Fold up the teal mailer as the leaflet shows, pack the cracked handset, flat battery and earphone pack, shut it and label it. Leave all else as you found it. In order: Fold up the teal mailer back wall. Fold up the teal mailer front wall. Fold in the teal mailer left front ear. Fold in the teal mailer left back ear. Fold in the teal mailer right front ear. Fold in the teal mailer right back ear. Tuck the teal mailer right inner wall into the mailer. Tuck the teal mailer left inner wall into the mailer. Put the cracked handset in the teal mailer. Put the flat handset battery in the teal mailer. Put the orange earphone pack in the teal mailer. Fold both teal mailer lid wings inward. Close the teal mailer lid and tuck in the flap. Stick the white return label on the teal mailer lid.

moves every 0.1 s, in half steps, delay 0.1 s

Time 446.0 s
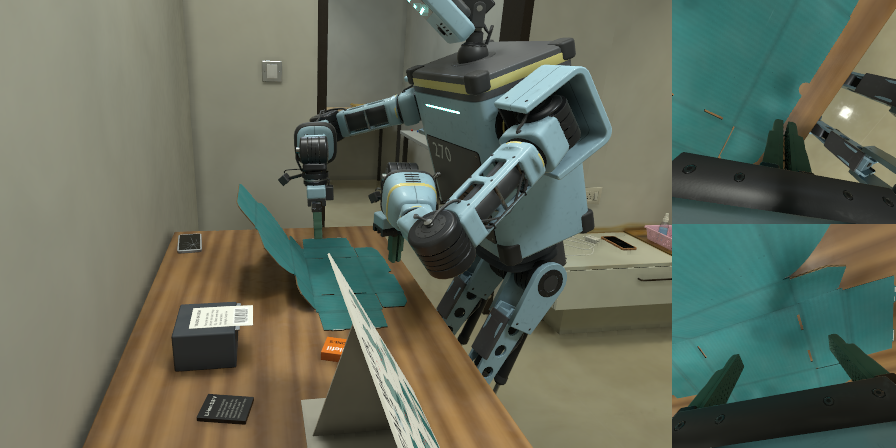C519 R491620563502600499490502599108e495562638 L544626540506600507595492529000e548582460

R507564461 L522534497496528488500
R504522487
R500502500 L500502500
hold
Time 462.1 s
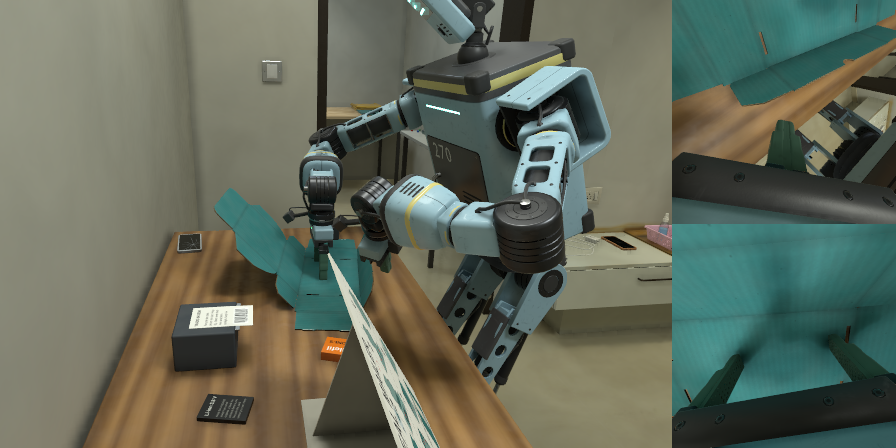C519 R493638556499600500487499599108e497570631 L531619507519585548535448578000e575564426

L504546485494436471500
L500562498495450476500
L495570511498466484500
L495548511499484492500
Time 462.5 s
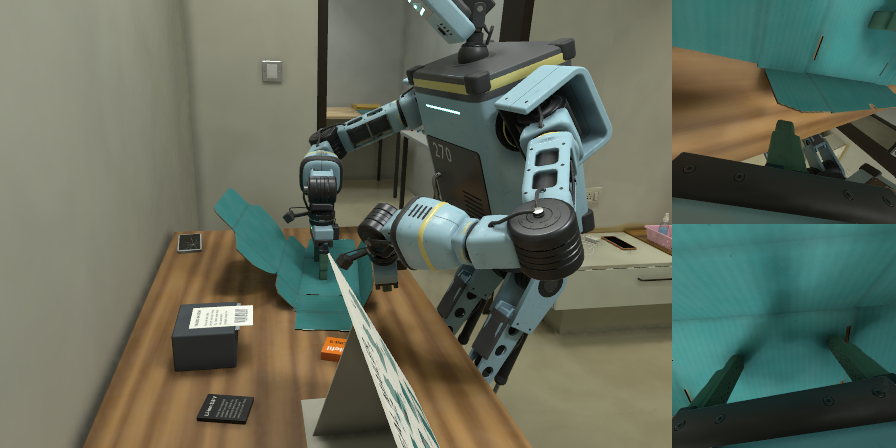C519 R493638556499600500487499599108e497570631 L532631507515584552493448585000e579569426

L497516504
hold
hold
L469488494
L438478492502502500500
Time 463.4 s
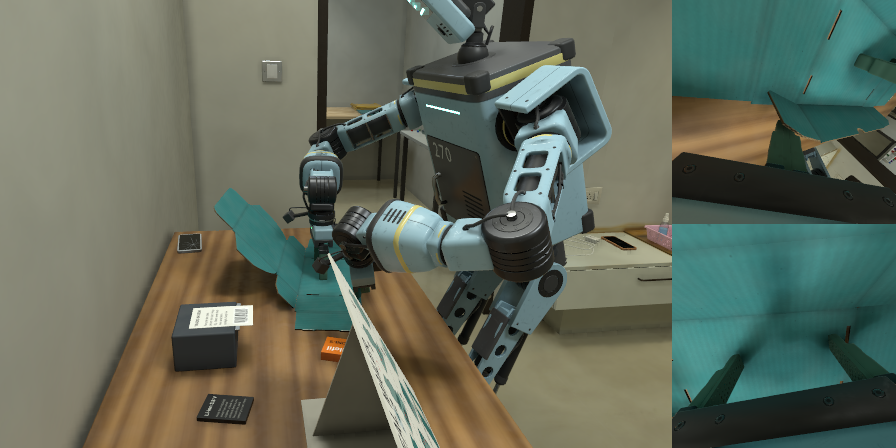C519 R493638556499600501487499599108e497570631 L518628507516583553493448585000e569570431

L470488565
L493498570
L517508566
L532514556
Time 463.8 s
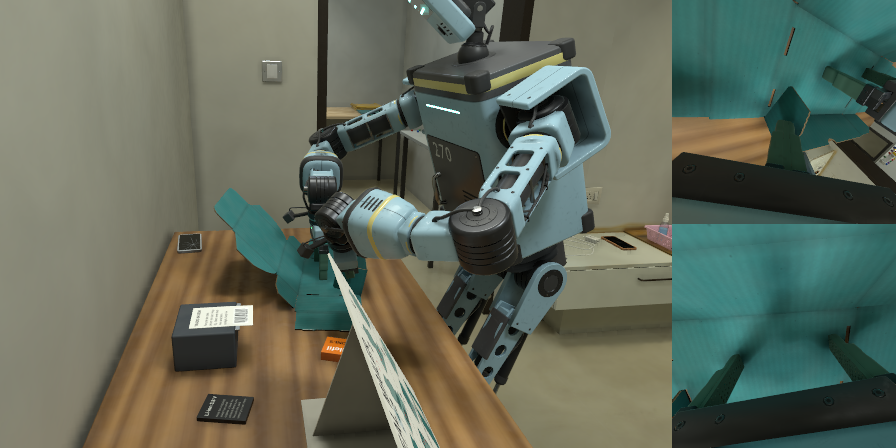C519 R493638556499600501487499599108e497570631 L512625520516584552493448585000e559571439

L525512533
L507504505
L481494462
L464488426
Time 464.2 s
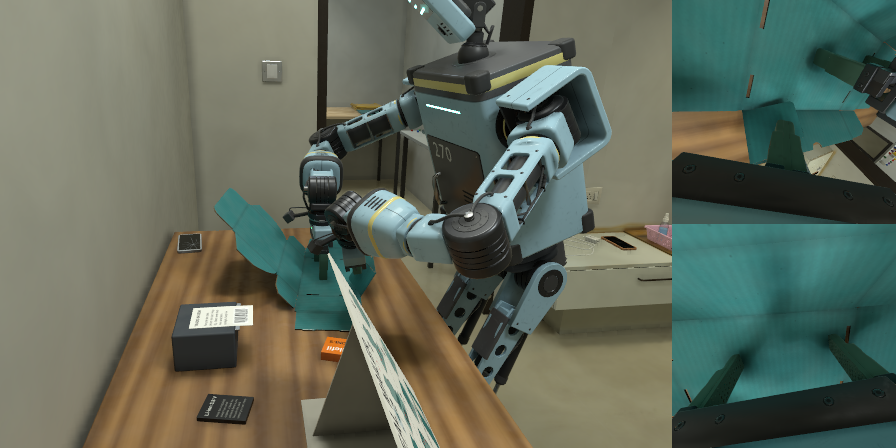C519 R493638556499600500487499599108e497570631 L516627528516584553493448585000e558573441

L471492405502500502500
L481500402507500507500e543480458
L464506412517500518500e546488466
L434506428524498529500
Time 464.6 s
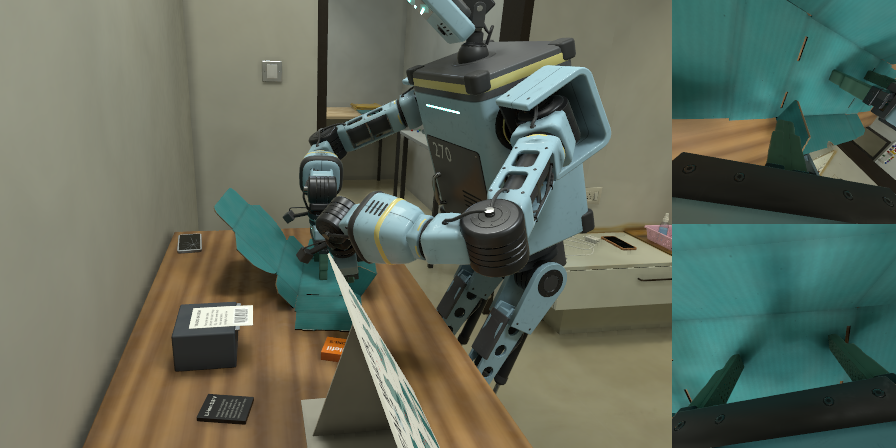C519 R493638556499600500487499599108e497570631 L510625507512582556495444583000e567569432

L414512447524498529500
L404520464521500521500
L398526479516500512500
L400530489511500507500
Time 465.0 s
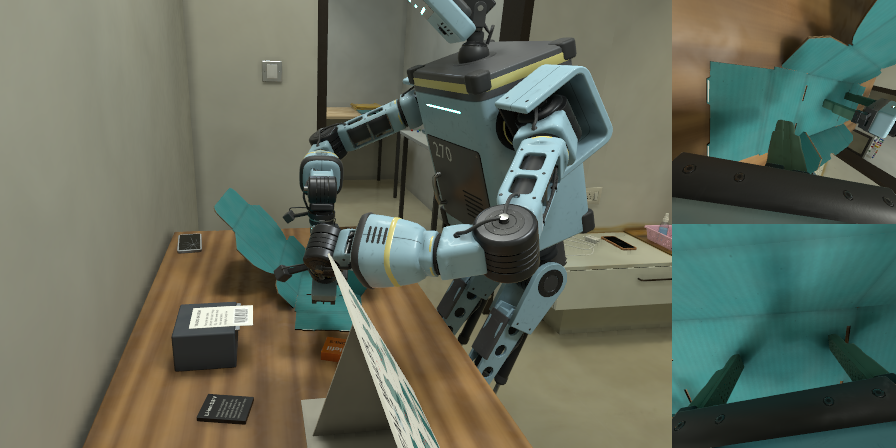C519 R493638556499600500487499599108e497570631 L491628496498572569506431572000e563574438

L411528500509500505500
L422524506506500503500
L430522517504500501500
L444518550502500502500
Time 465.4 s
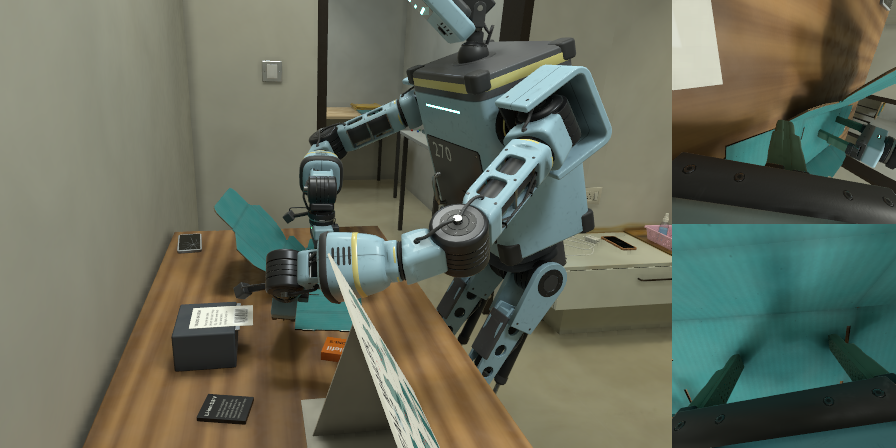C519 R493638556499600501487499599108e497570631 L475633496496567574508427567000e551576450

L469510569e468500545
L508490547e508502485
L540472513
L555462505494500497500
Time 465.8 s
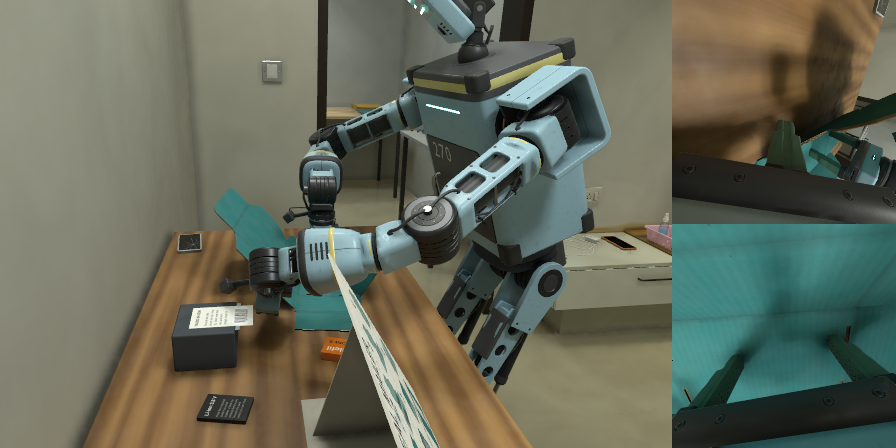C519 R493638556499600500487499599108e497570631 L470633507495567574508426567000e548576454

L553458519489500493500
L540460539487500494500
L529470555485500492500
L517484566485500492500
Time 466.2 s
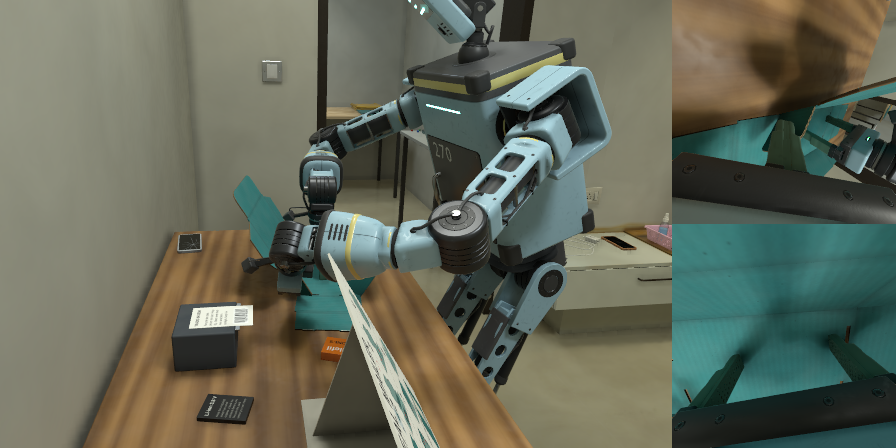C519 R493638556499600500487499599108e497570631 L480625512498573568506432573000e552573446

L503498568487500492500e465486527
L489514566491500493500
L477522557
L483518537
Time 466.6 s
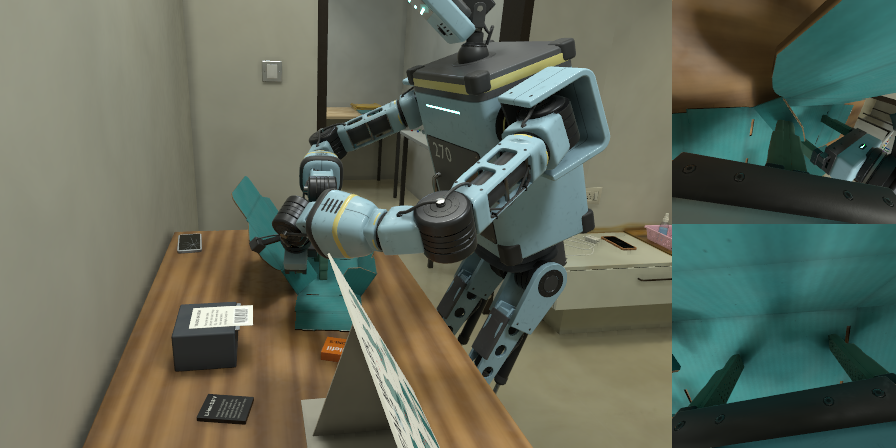C519 R493638556499600501487499599108e497570631 L480626526501579562502438579000e544572454

L493506505
L509490460504500499500
L518480423508500501500
L513488403514500500500
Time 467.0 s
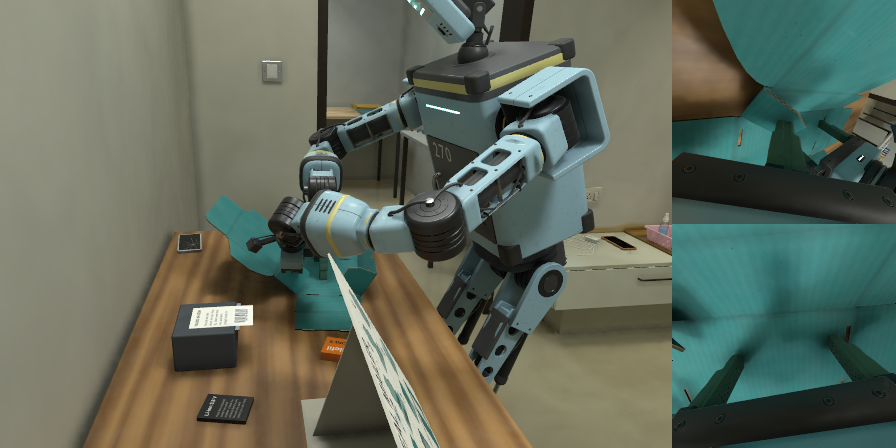C519 R493638556499600500487499599108e497570631 L480625524501578563502437578000e548572450

R502510502 L504496407516500500511
R503470504498500498500 L506486441502500500500e520484469
R505422509498500498488 L515468478482500500529
R507400521492504497500 L526448501466500501500
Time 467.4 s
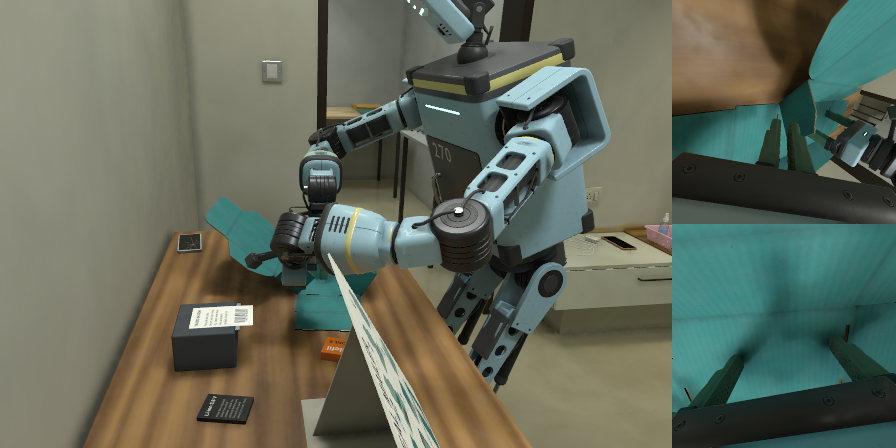C519 R493634557500600500487500599108e496567633 L482622508501575566502434575018e553569442

R515412538487510494467e501460564 L537444505458500500529
R521428552483514492500e511466585 L536452515458500500500
R526440559481516490473 L532464528458500500529
R539454563478516487500 L530482542462500499500
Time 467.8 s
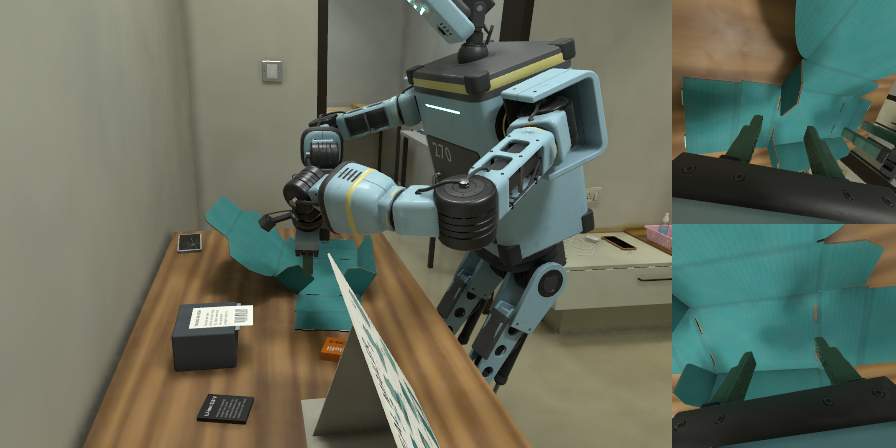C519 R496617564502600491493509599074e497561645 L489612509500590544502456590054e551559439

R553466566478514485480 L527490551464500501529
R573484565479510481500 L526498557464500501500
R589498565479506479483 L524498559466500501520
R595512562477504481500 L521508568472500500500
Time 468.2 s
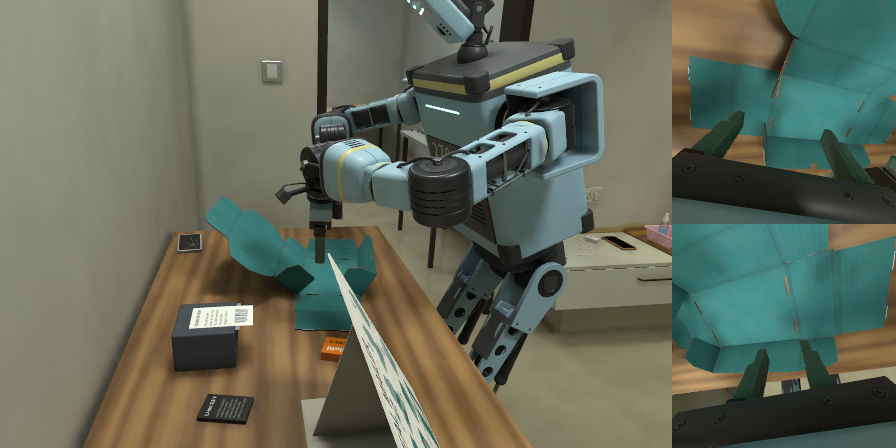C519 R510609579513595472507527596033e512557674 L495609521499599514503486599104e538553451

R592524556478504483482 L516520575480500499500e452496579
R578548540475504493500 L510542571488500500500
R557574523474504503491 L504566560
R536594499479504509500 L503598538
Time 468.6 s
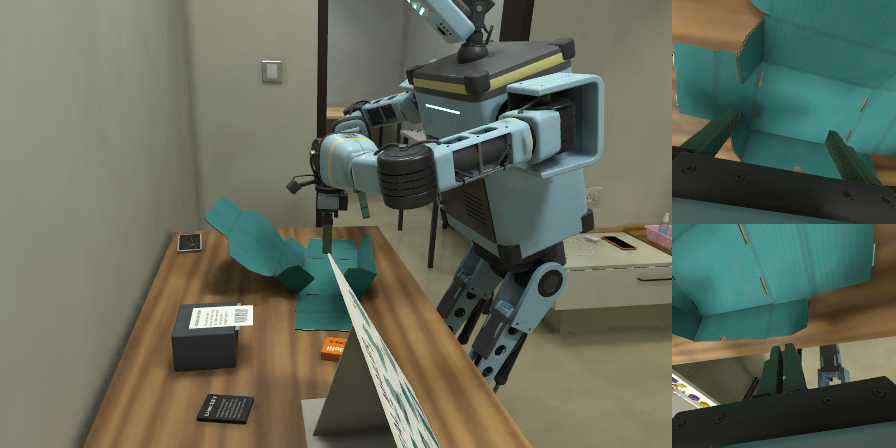C519 R527615589520588457512541590005e527554687 L498613535499600501502499600110e531553464

R516598482485504510500e507542491 L500608516500500500500
R506564483493502507500e494530487 L500586502
R501522494e497512494 L500556500
L500540498
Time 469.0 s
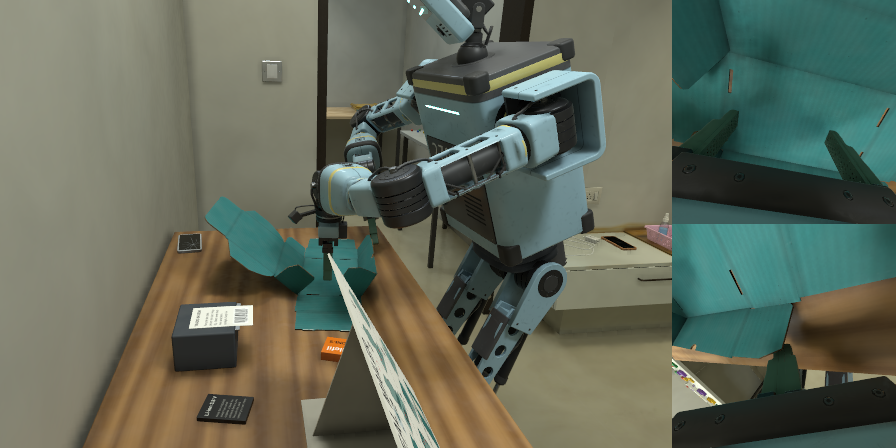C519 R532633587513584447511552585000e531561688 L499634540500600500502500600110e532565471

L502538500
L500522500
hold
R498502500
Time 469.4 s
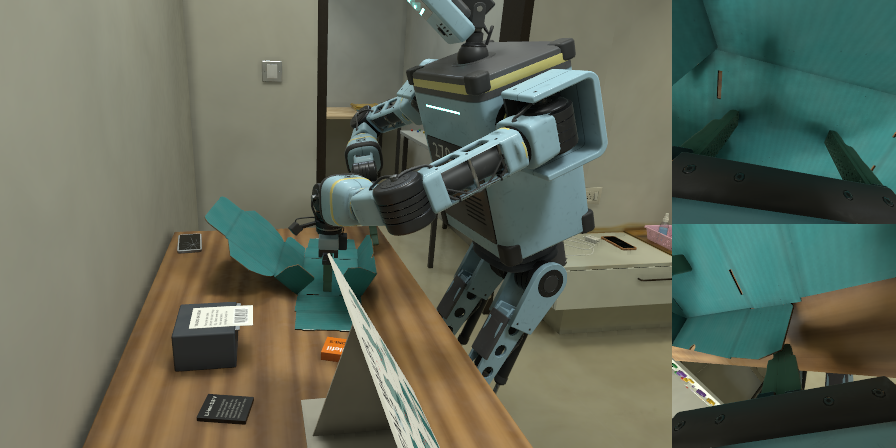C519 R532633587513584447511552585000e531561688 L499639540499600500503500600109e533567472

hold
hold
hold
R496500501
R496498499
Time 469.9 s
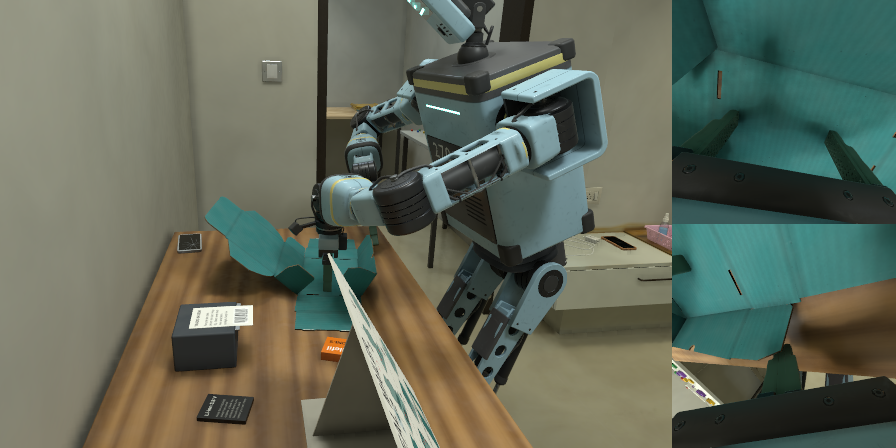C519 R532633587513584447511552585000e531561688 L499639540499600500503500600109e533567472

hold
R498500500
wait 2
R470490504
R442478506500500498500
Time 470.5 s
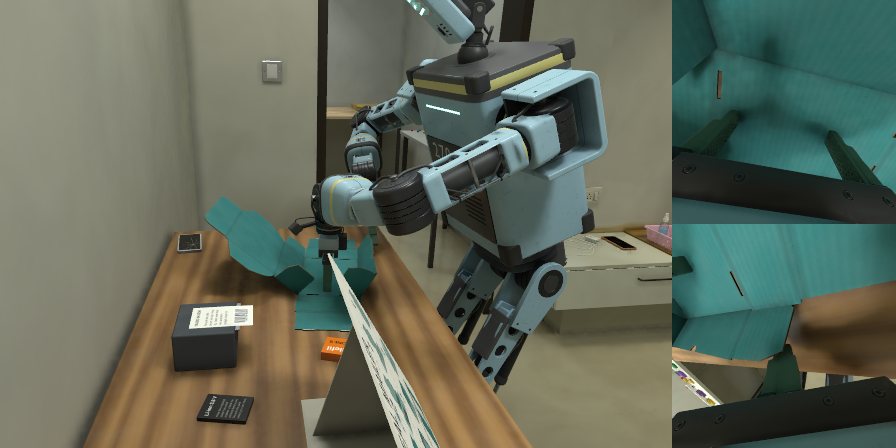C519 R531633587513584447511552585000e531560688 L499639540499600500503500600109e533567472

R433470497
R437470484
R447472465
R459478449
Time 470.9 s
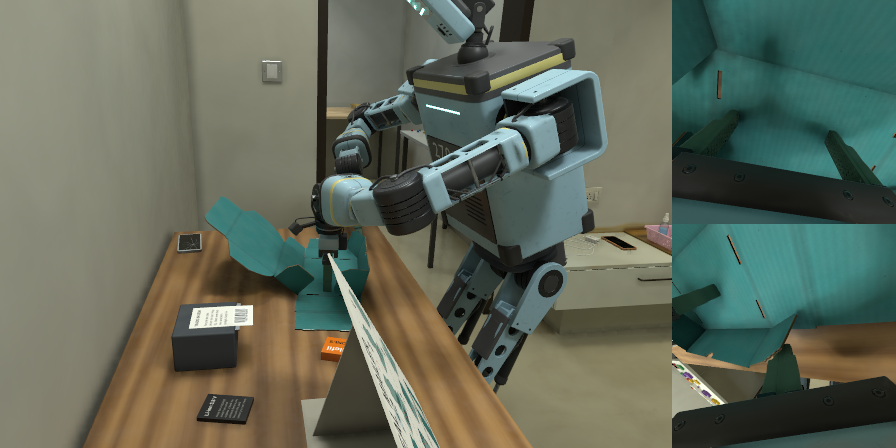C519 R518626586514584447512552585000e526559685 L499639540499600500503500600109e533567472

R477488436
R495498432
R516510435e467534450
R527516444e476532457
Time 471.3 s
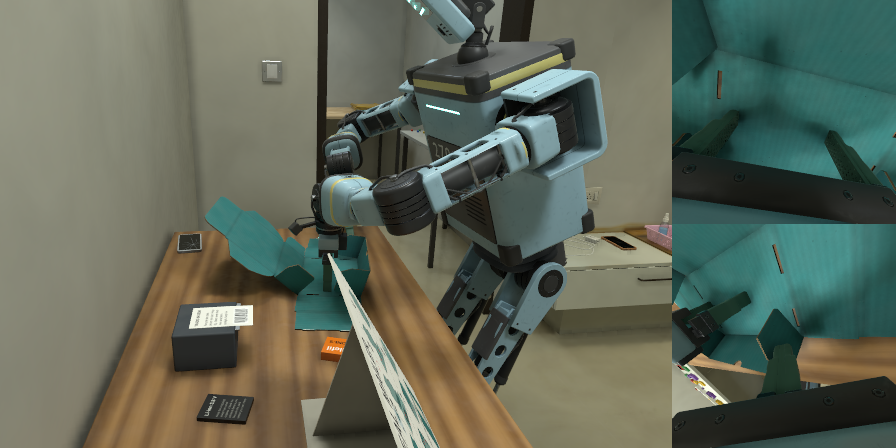C519 R514625572514584447511552585000e517566674 L499639540499600500503500600109e533567472

R520512467
R506504497
R485492540
R470486577
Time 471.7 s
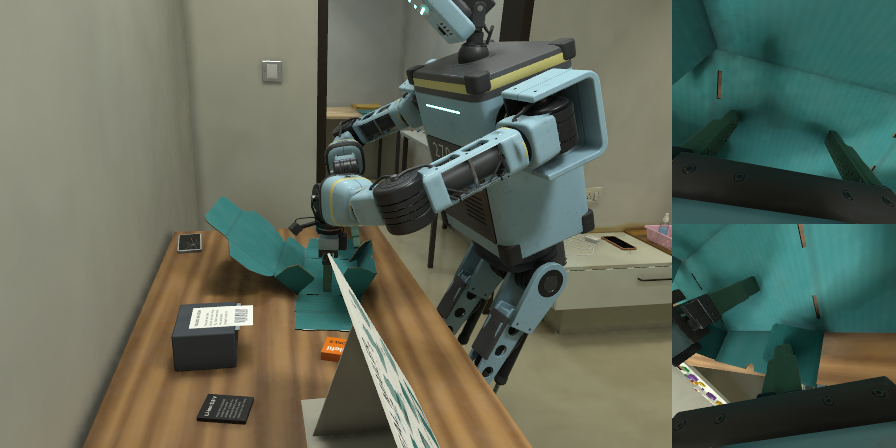C519 R517626567514584447511552585000e516569671 L499639540499600500503500600109e533567472

R475490596496500503500
R481500599495500505500
R463508588486500514500
R433510570477502523500
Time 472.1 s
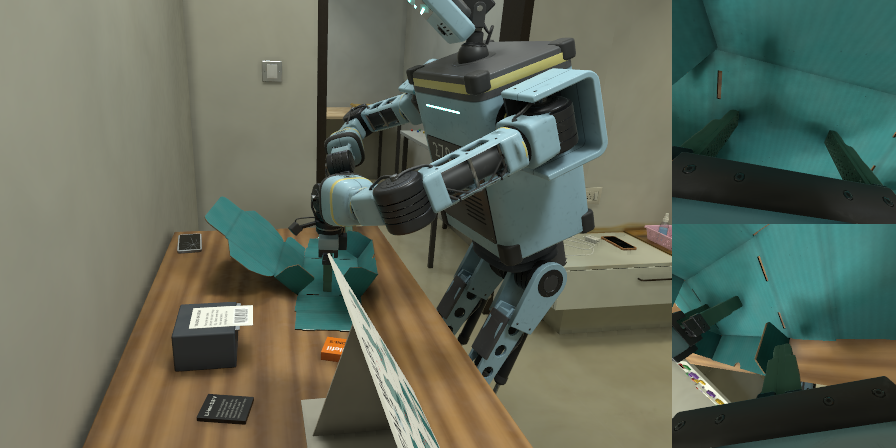C519 R512625588511582444510555583000e530555689 L499639540499600500503500600109e533567472

R410516554477502521500
R401522542480502515500
R397528526485502508500
R399534513488500504500
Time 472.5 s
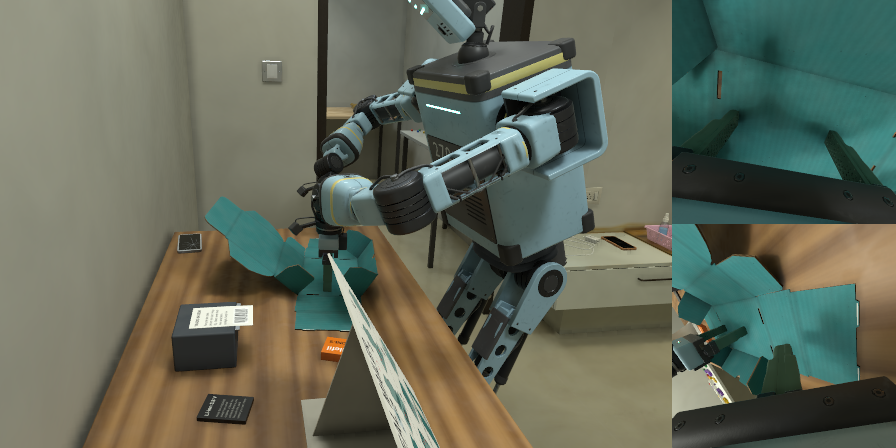C519 R495627598500573432503568573000e533552692 L499639540499600500503500600109e533567472

R399534501490500501500e460544461
R404532489490500501500e455546451
R426524457
R457514433
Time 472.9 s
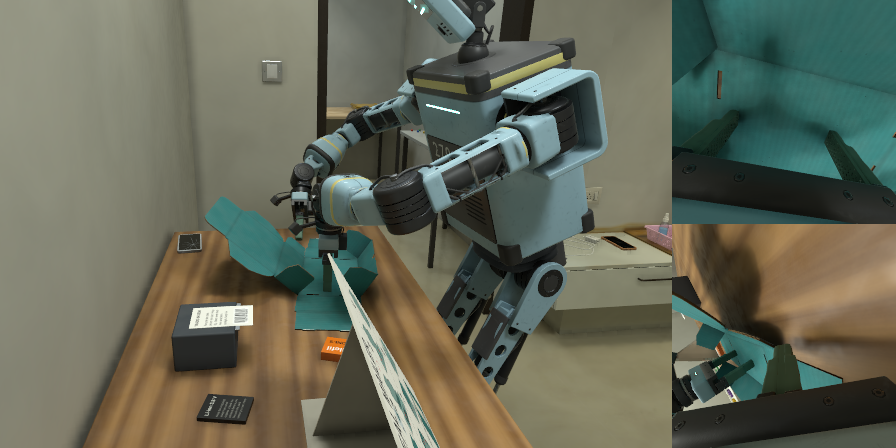C519 R471635598498567425502575567000e523564680 L499639540499600500503500600109e533567472

R502492453
R538472485
R549458491506500499500
R545454478512500498500
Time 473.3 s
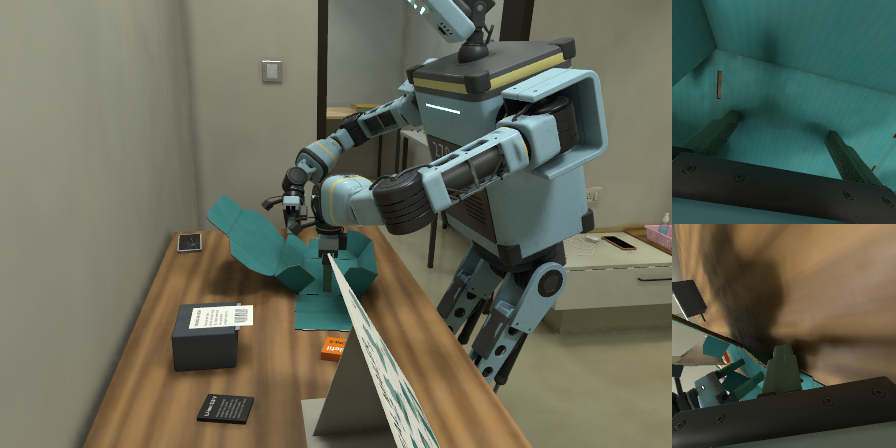C519 R474632590498567426502574567000e522562681 L499639540499600500503500600109e533567472

R531458460514500500500
R521470445514500500500
R509484434514500500500
R499498432514500498500e451508448
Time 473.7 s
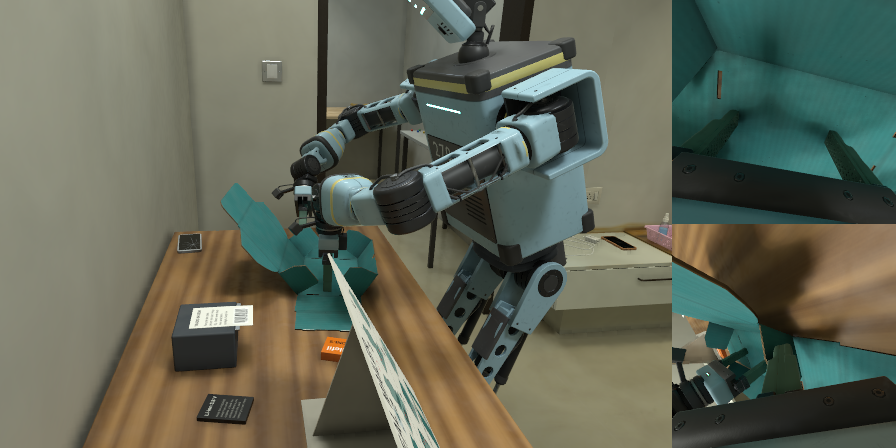C519 R480624582498574433502567574000e519558680 L499639540499600500503500600109e533567472

R487514435510500499500e452514444
R480524444
R485520466
R495504495
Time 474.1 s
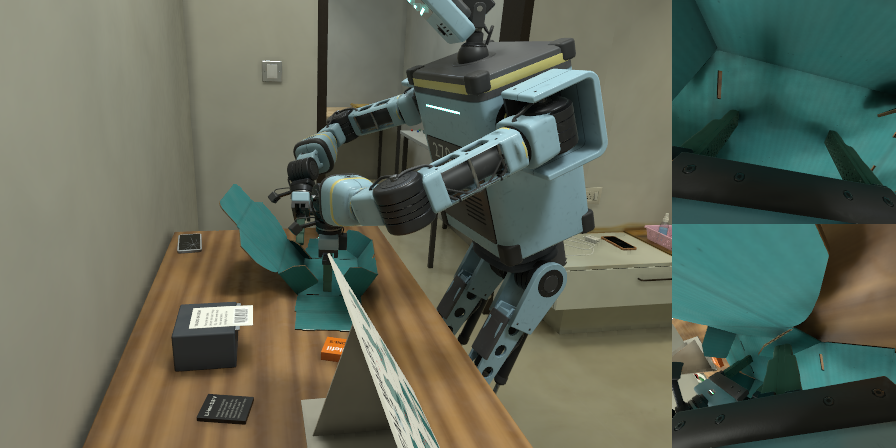C519 R478627568499579439502562579000e510561668 L499639540499600500503500600109e533567472

R509488537496500501500
R518480574492500499500
R513486597486500500500
R505496598484500500500 L500502500500500500488
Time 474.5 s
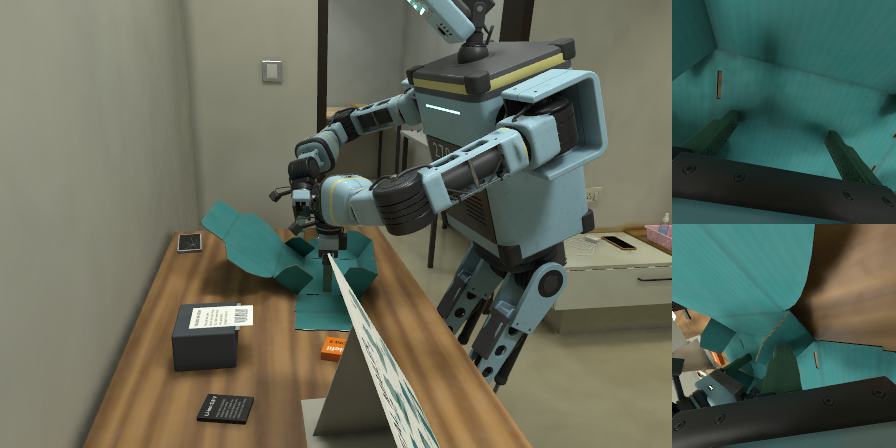C519 R479625575499577436502564577000e514560674 L499639540499600500503500600109e533567472

R514496577500500500500 L500456500e491472493
R525488551516500500500 L498404500500500500479e484446484
R533482538524498499500 L497374494e485434480
R536486540526498499500 L502384484500500498482e493442475
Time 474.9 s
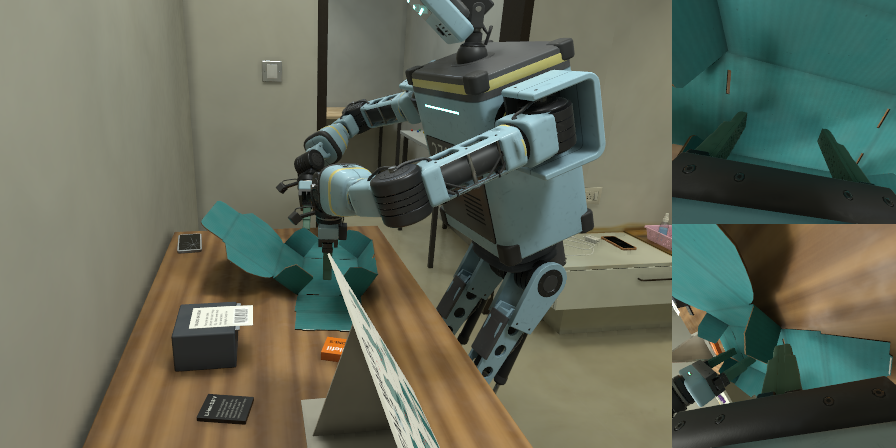C519 R483623592498576435502565576000e524554686 L498629540499600500503500600084e531562470

R532484540528500500500 L500410458e507452459
R532488542528500498500 L503442429500500500478e522466437
R530492540530500498500 L501466399e538476418
R528500543532500500500 L502484381500500498477e551484411
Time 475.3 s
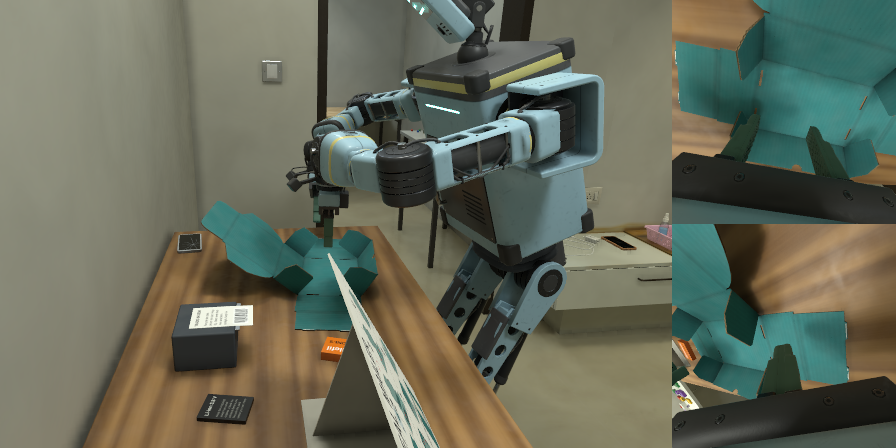C519 R491619602499589454502546589000e528548690 L499608528499600500503500600048e535550456

R526506545534500499500 L501492373e561486411
R524512547536500499500 L501500375500500500480e566490419
R522516545536500499500 L500516377e567496430
R522518543534500499500 L501534383500500500485
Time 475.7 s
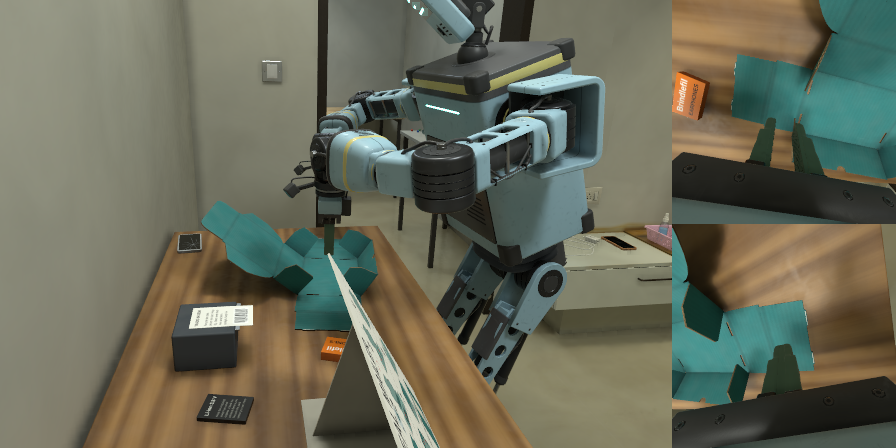C519 R496620610499597476503524597000e528547690 L499607504499600501502499600015e545548441

R517524536528500498500 L500556395
R514534528522500499500 L500578411
R508542517514500498500 L497596436
R505546507506500499500 L499600460
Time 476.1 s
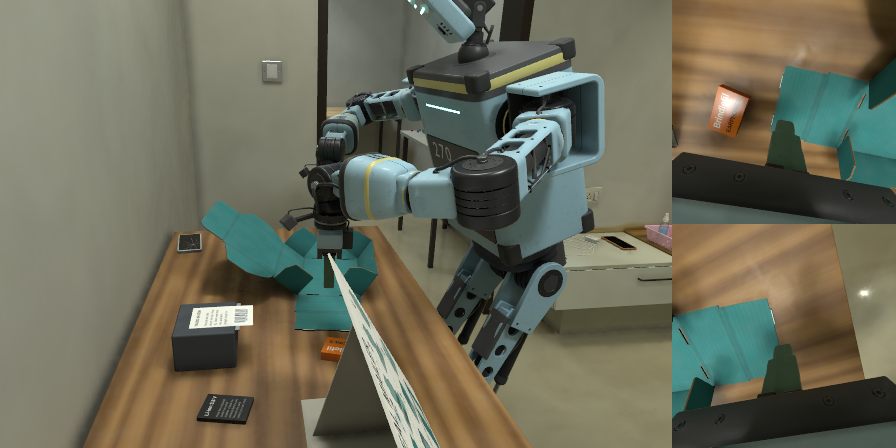C519 R500627619500600498503502600000e526550688 L498621480499600501502499600000e559554431

R502532502 L500568482498500500500e501522506
hold
hold
hold
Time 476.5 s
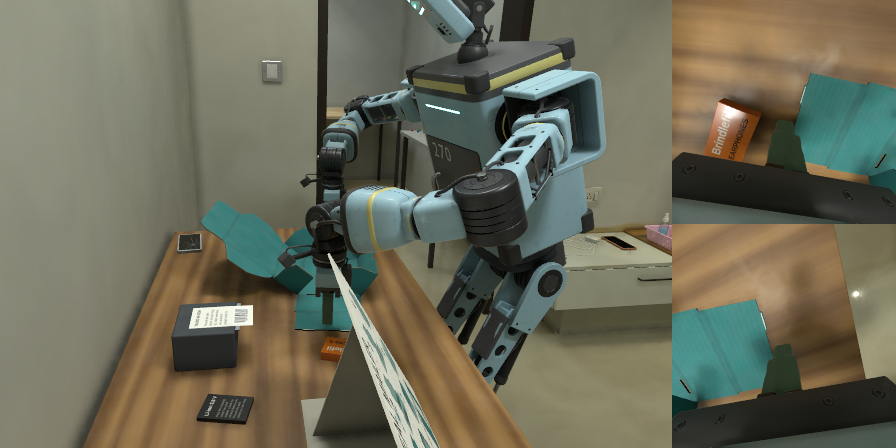C519 R501632619500600500503500600000e525551687 L498632476499600500503500600000e559556432

hold
hold
hold
L502500502
hold
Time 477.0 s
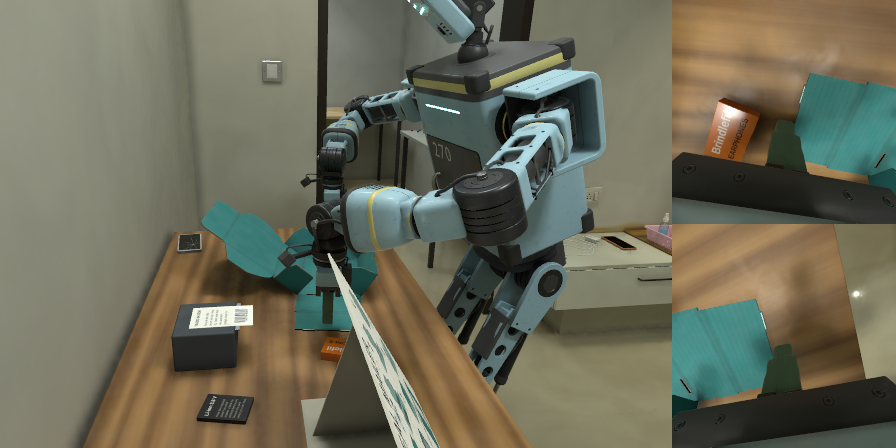C519 R501632619500600500503500600000e525551687 L498632476499600500503500600000e559556432

hold
hold
R502516498 L500518498500500498500
R501532496500498500500 L500534498
R501538496 L500542500
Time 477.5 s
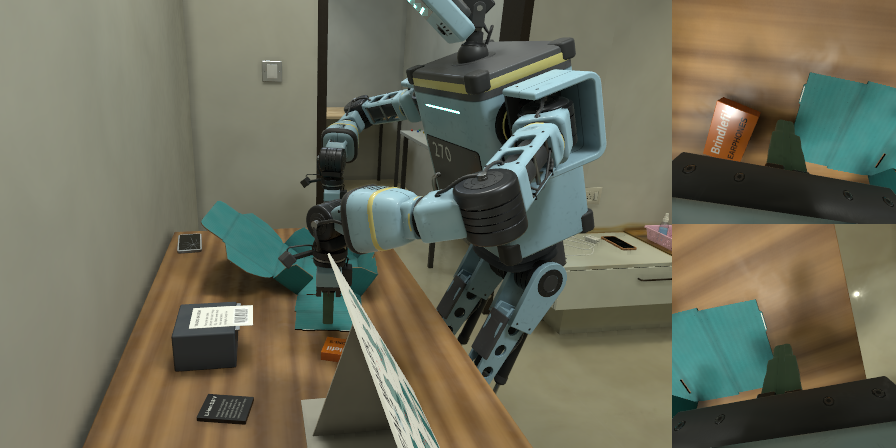C519 R501634619500600500503500600000e525553686 L499635476500600500502500600000e559558433

R502534498e488510487 L500536498
R502522498 L500524500
L500508500500498500500
hold
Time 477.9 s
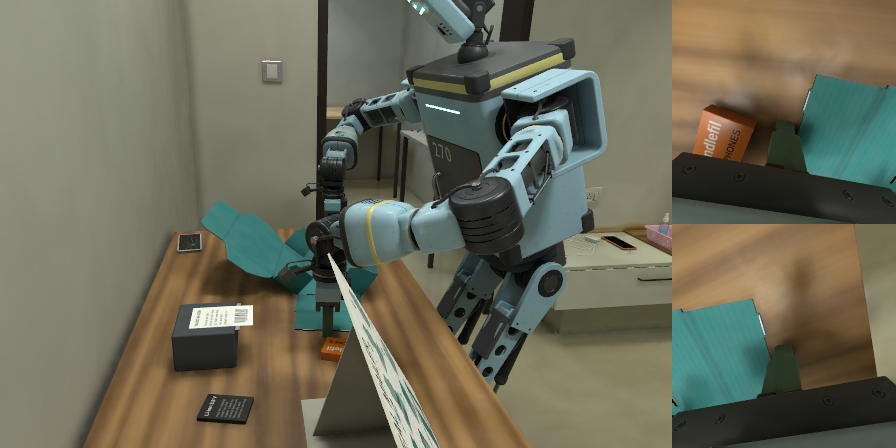C519 R501639618500600500502500600000e523554685 L499640476500600500503500600000e559560434

hold
R500506484 L500504514
R501502474 L499504524
R499502474 L499502524
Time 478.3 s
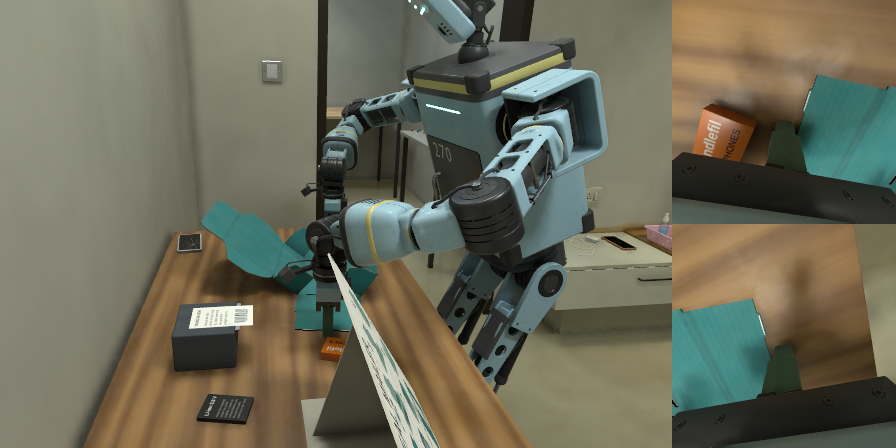C519 R501639617500600501502499600000e522555683 L499640477500600499502500600000e558561434

hold
hold
R499488490 L500490512
R498474488 L500476514
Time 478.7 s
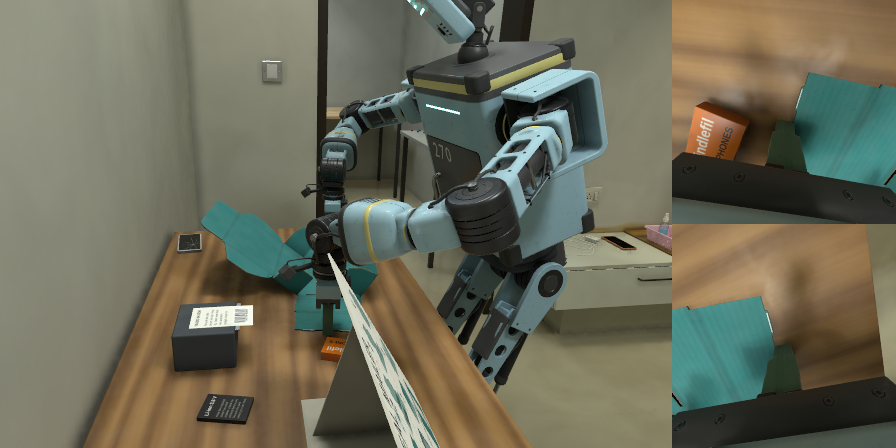C519 R501639616500600501502499600000e521555683 L499640478500600499501501600000e557561435

R498460486 L500460516
R498454482 L501454520
R499452478 L499452526e490476499
R499458478 L499460524
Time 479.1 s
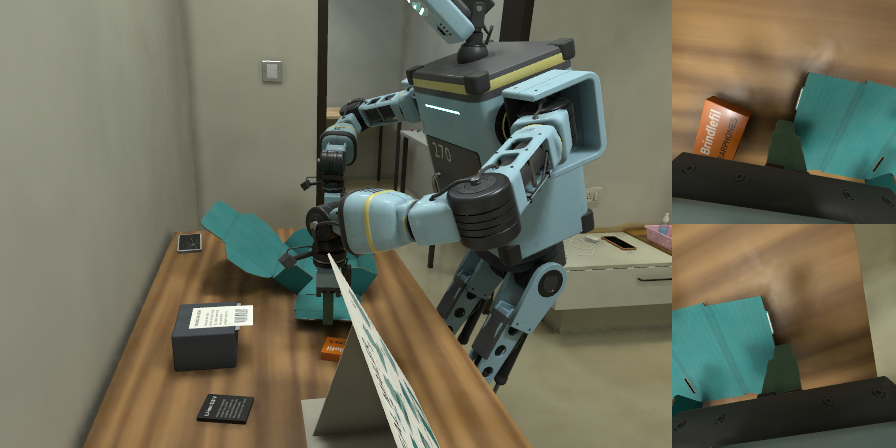C519 R501631614500600501502499600000e521553683 L499632480500600499501501600000e557556433

R501492504 L500492498
R500530530 L500528472
R502556528 L501556474
R501562510 L500564488500500500500
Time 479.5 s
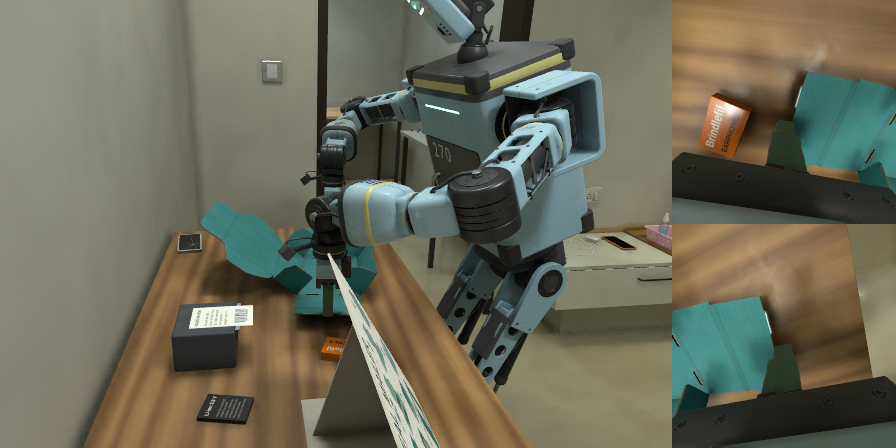C519 R501632617500600500502500600000e523553685 L498633478500600500502500600000e558558433

R499544494 L501544504
R498514488 L500514512
R501484490 L498486514
R501466490 L500468512
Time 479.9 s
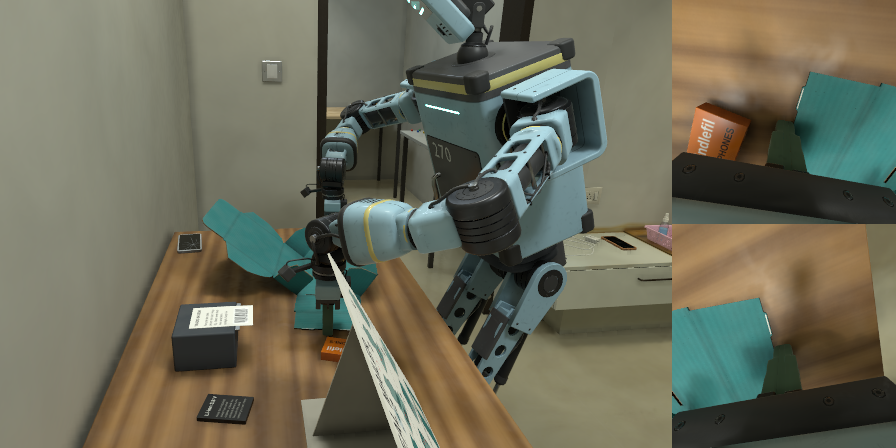C519 R501639616500600500502500600000e522556684 L499640478500600499502501600000e557560434

R498452484 L500450518
R499446478e489482495 L501446522e494472497
R500438470e483482490 L500440530
R499434462e478486485 L499434538
